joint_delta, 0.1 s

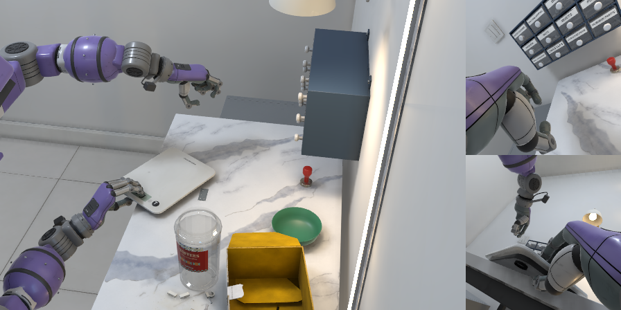R joints 61 -16 -87 69 -100 -48 116, 395 367 12, 69 67 -26, 18 18 97, 17, tips 15 30 124, 21 62 125, 4 61 126, -12 61 122. L joints 134 97 -93 96 59 -42 37, 534 600 149, 35 16 -93, -84 -39 -38, 18, tips 16 -23 106, 17 -70 107, 6 -43 74, -10 -40 66. Torso joints 251. Camera 806 -717 1000, -12 79 -61, 99 16 1

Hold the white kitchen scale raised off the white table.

R500500500499500500500495t500504500i500495500m500500499r500494500 L500500500500500500500501t500500500i500500500m500499500r500500500
